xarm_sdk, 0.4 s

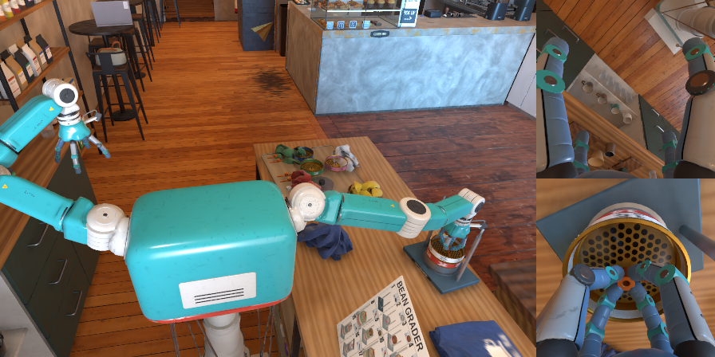R 53 -848 115, 1 0 -100, -52 85 0, 11, tips 0 -11 122, 12 0 122, 0 13 122, -12 0 122. L 333 374 462, 0 0 -100, 0 -100 0, 126, tips 0 73 123, 73 0 123, 0 -73 123, -73 0 123. Base. Camera -702 5 1073, 79 -17 -59, -20 -98 2
right.set_servo_cartesian([53.2, -847.8, 114.8, -179.9, 0.6, -148.4])
right.set_gripper_position(72)
right.move_thumb(0.0, -11.3, 121.8)
right.move_index(12.1, 0.0, 121.9)
right.move_middle(0.0, 12.8, 122.0)
right.move_ring(-11.9, 0.0, 122.1)
left.set_servo_cartesian([332.6, 374.1, 462.0, 179.8, -0.1, 0.1])
left.set_gripper_position(850)
left.move_thumb(0.0, 72.7, 123.1)
left.move_index(72.8, 0.0, 123.1)
left.move_middle(0.0, -72.8, 123.1)
left.move_ring(-72.8, 0.0, 123.1)
base.move(0.0, 0.0, 0.0)

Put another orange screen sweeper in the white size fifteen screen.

right.set_servo_cartesian([53.8, -847.9, 103.1, -179.9, 0.5, -148.4])
right.set_gripper_position(0)
right.move_thumb(0.0, 2.1, 113.7)
right.move_index(-7.9, 0.0, 108.9)
right.move_middle(0.0, -7.8, 109.5)
right.move_ring(7.2, 0.0, 110.9)
left.set_servo_cartesian([332.6, 373.7, 462.0, 179.9, 0.0, 0.1])
base.move(-0.1, 0.0, 0.0)
